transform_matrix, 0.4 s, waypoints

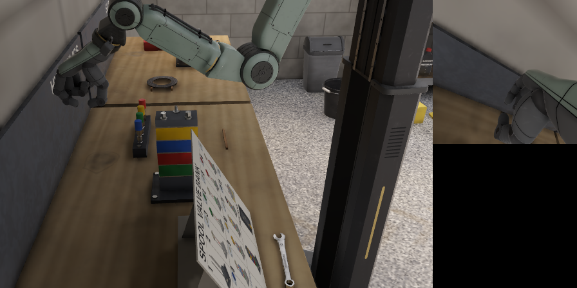R 667 34 301, -1 0 -100, 95 -33 -1, 11, tips 22 35 129, 23 78 131, 8 52 89, -13 48 80. Base. Camera 516 997 733, -15 -85 -50, -98 17 1
matrix: 0.326 0.945 -0.010 0.667 0.945 -0.326 -0.001 0.034 -0.004 -0.009 -1.000 0.301; gripper: 0.011; thumb: 0.022 0.035 0.129; index: 0.023 0.078 0.131; middle: 0.008 0.052 0.089; ring: -0.013 0.048 0.080
base: 0.000 0.000 0.000

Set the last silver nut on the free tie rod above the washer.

matrix: 0.663 0.749 -0.007 0.643 0.749 -0.663 0.001 -0.001 -0.004 -0.006 -1.000 0.265
